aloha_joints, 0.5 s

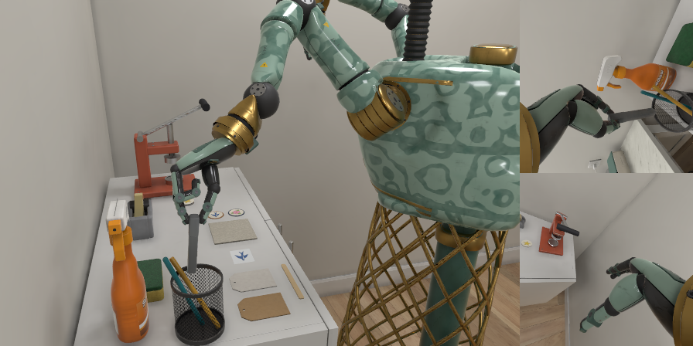R joints 153 43 61 93 108 79 -136, 418 -186 376, 0 0 -100, 100 0 0, 81, tips 13 -10 103, 18 89 104, 3 90 105. L joints 140 -1 -69 130 -37 25 30, 234 507 218, -27 45 -85, -73 -67 -12, 3, tips 15 -27 104, 16 -49 106, 5 -38 53. Torso joints 685. Camera -107 905 482, 47 -81 -36, -86 -50 0
[2.451, -0.010, -1.200, 2.269, -0.644, 0.431, 0.527, 0.04, 0.015, -0.027, 0.104, 0.016, -0.049, 0.106, 0.005, -0.038, 0.053, 2.662, 0.746, 1.073, 1.618, 1.887, 1.381, -2.382, 1.00, 0.013, -0.010, 0.103, 0.018, 0.089, 0.104, 0.003, 0.090, 0.105, 0.685]

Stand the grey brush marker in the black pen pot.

[2.362, 0.006, -1.196, 2.277, -0.651, 0.526, 0.448, 0.00, 0.016, -0.043, 0.098, 0.016, -0.033, 0.099, 0.005, -0.038, 0.053, 2.661, 0.745, 1.073, 1.616, 1.887, 1.380, -2.382, 1.00, 0.013, -0.010, 0.103, 0.018, 0.089, 0.104, 0.003, 0.090, 0.105, 0.685]
